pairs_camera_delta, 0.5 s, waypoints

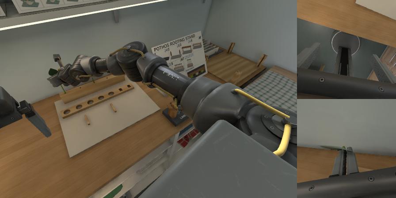R -475 -110 727, -74 -6 67, 56 -61 57, 4. L -270 97 279, 0 69 72, 77 -46 45, 110. Base. Head -40 46. Camera 1511, 0 -69 -72

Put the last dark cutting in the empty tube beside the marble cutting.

R: position x=+67 y=-54 z=-67 rotation rx=+0.1 ry=+0.1 rz=-0.1 grip=-4 | L: position x=+1 y=+0 z=+0 | base forward=+0 left=+0 turn_left=+0.0
